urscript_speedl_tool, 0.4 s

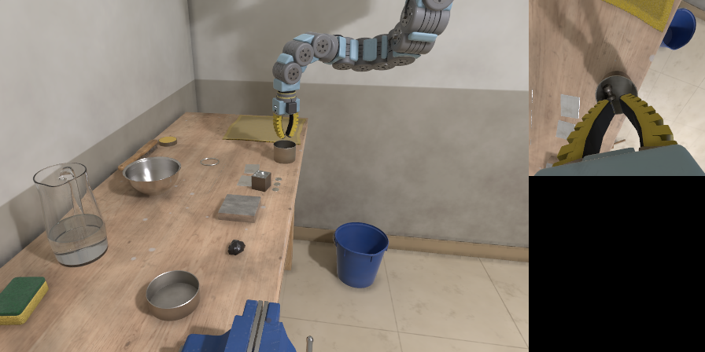R 73 459 1204, 0 100 0, 90 0 43, 12. Base. Camera 551, 0 46 89, 100 0 0

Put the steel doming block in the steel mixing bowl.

speedl(in_tool([-0.053, -0.086, -0.017, 0.00, 0.00, -0.34]), a=5)
rq_move(114)
set_base([0.000, 0.000, 0.000])
